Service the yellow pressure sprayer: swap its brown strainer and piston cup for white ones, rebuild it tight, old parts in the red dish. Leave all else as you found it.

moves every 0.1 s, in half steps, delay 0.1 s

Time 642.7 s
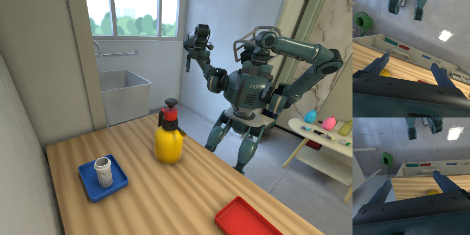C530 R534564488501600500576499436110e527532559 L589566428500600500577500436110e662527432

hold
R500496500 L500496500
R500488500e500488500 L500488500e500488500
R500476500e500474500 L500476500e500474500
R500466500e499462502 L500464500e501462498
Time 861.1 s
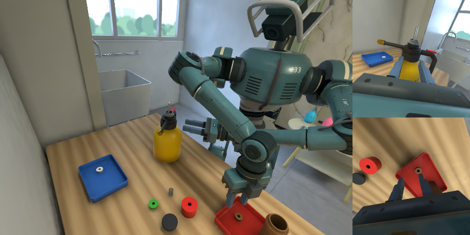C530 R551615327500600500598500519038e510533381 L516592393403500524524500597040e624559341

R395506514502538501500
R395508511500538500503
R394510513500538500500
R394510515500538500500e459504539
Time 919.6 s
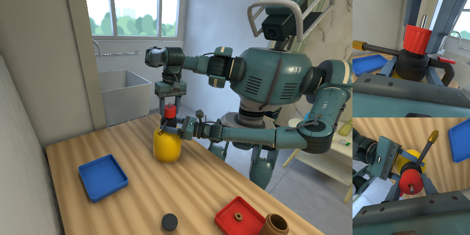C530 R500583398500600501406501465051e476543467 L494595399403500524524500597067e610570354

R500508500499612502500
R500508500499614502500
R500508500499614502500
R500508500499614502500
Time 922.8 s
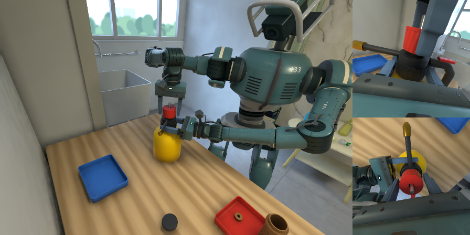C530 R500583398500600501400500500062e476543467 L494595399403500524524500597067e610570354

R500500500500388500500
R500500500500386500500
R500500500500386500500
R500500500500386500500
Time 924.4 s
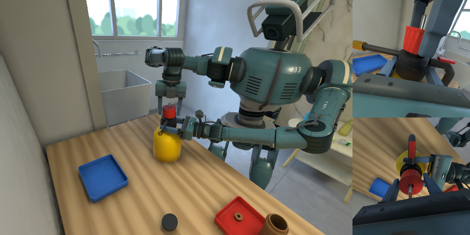C530 R500583398500600500600500505062e476543468 L494595399403500524524500597067e610570354

hold
hold
R500500500500500500460
R500500500500500500460
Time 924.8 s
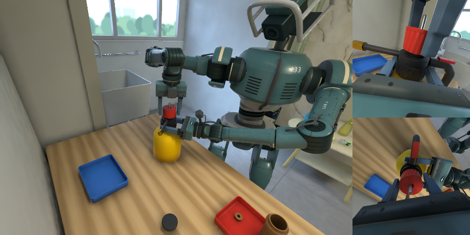C530 R500583398500600500599500512062e476543468 L494595399403500524524500597067e610570354

R500500500500500500460
R500500500500500500460
R500500500500500500490
R500500500500500500490
R500500500500500500490
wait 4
R500504500500516500500
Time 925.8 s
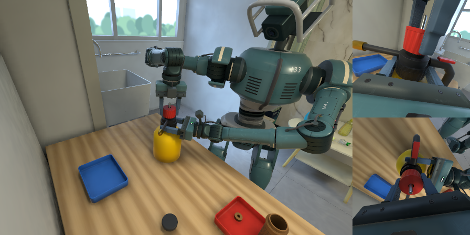C530 R499583398500600500599500512051e476543468 L494595399403500524524500597067e610570354

R500506500500538500500
R500506500500570500500
R500506500500598500500
R500506500500612500500
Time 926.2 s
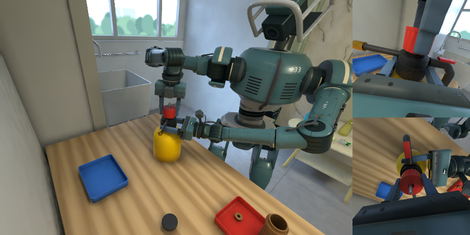C530 R499583398500600500597500475051e476543468 L494595399403500524524500597067e610570354

R500506500500614500500
R500506500498614499500
R500506500498614499500
R500506500498614499500
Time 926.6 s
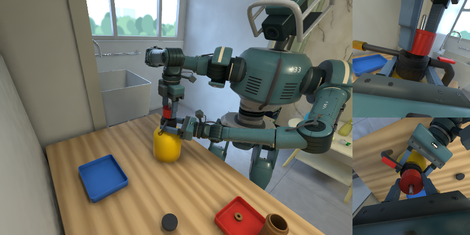C530 R499583398500600500547501412051e476543468 L494595399403500524524500597067e610570354

R500506500498616499500
R500506500498616499500
R501506498498614499500
R501506498497614501500
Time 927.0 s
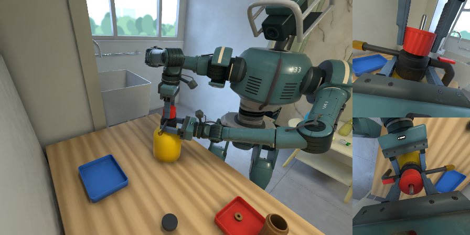C530 R499583398500600501466501406051e476543467 L494595399403500524524500597067e610570354

R500506500497614501500
R500506500497614501500
R500506500497616501500
R501506498497614501500
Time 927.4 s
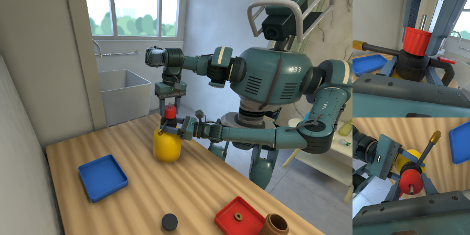C530 R500583398500600501408501462051e476543467 L494595399403500524524500597067e610570354

R501506498497614501500
R500506500499614502500
R500506500499616502500
R498506499499616502500
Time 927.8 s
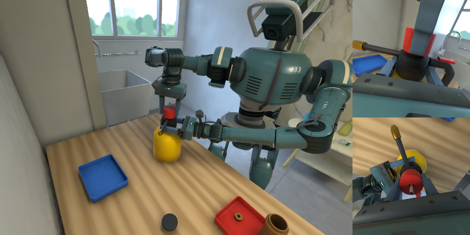C530 R500583398500600501410500543051e476543468 L494595399403500524524500597067e610570354

R498506499499616502500
R500506500499614502500
R500506500499614502500
R500506500499614502500
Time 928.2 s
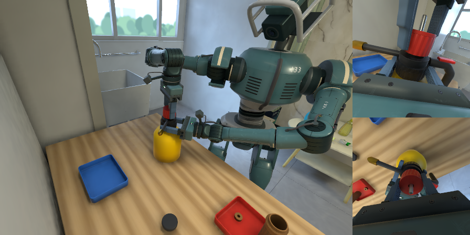C530 R500584398500600500471500596051e476543468 L494595399403500524524500597067e610570354

R500506500499616502500
R500506500499614502500
R500506500500610500500
R500504500500584500500
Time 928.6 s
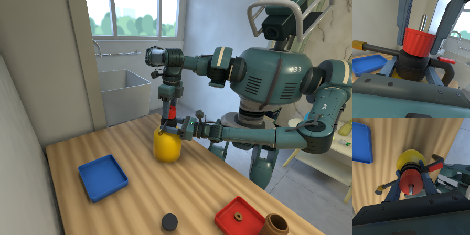C530 R500584398500600500552500586051e476542468 L494595399403500524524500597067e610570354

R500502500500556500511
R500500500500528500500
hold
hold
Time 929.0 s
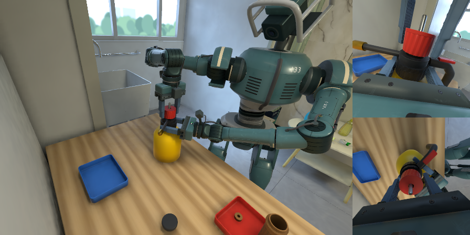C530 R500584398500600500578500562062e476542468 L494595399403500524524500597067e610570354

R500500500500498500500
R500500500502484501500
R500500500502464501500
R500500500500430500500
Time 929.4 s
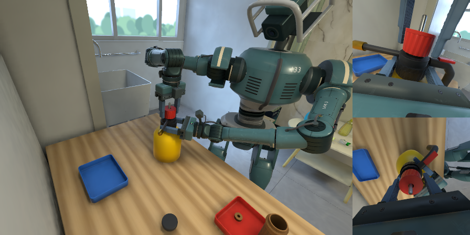C530 R500584398500600501573500569062e476543468 L494595399403500524524500597067e610570354

R500500500500402500500
R500500500500390500500
R500500500500388500500
R500500500500388500500
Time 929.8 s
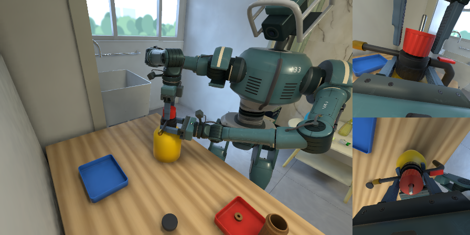C530 R499584398500600500511500599062e476543468 L494595399403500524524500597067e610570354

R500500500500386500500
R500500500500386500500
R500500500500388500500
R500500500499386502500
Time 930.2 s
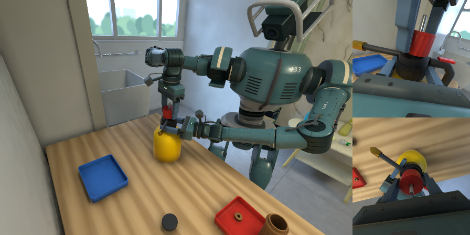C530 R499584398500600500433500575062e476543468 L494595399403500524524500597067e610570354

R500500500499386502500
R500500500502388501500
R500502500502388501500
R500502500500386500500
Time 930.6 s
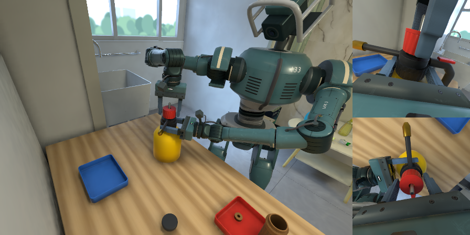C530 R500584398499600500400499501062e476542468 L494595399403500524524500597067e610570354

R500500500500386500500
R500500500500386500500
R500500500502386501500
R500500500502386501500
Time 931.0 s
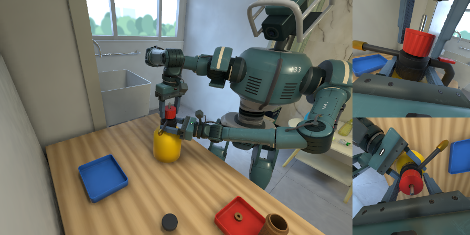C530 R499584398500600500433500426062e476542468 L494595399403500524524500597067e610570354

R500500500500388500500
R500500500500388500500
R500500500502386501500
R500500500502386501500
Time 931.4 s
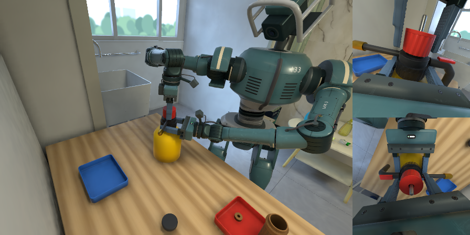C530 R500584398499600500510500400062e476542468 L494595399403500524524500597067e610570354

R500500500500386500500
R500500500500386500500
R500500500502388501500
R500500500502388501500
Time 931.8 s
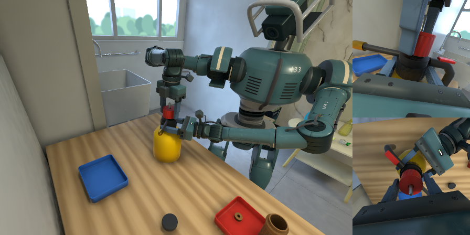C530 R500584398500600500581500441062e476542468 L494595399403500524524500597067e610570354

R500500500500392500500
R500500500500416500500
R500500500502446501500
R500500500502474501500
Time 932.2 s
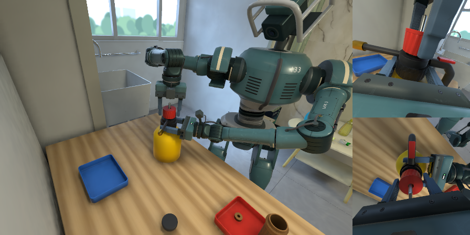C530 R500584398500600500600500505062e476542468 L494595399403500524524500597067e610570354

R500500500500492500500
hold
R500500500500500500460
R500500500500500500460
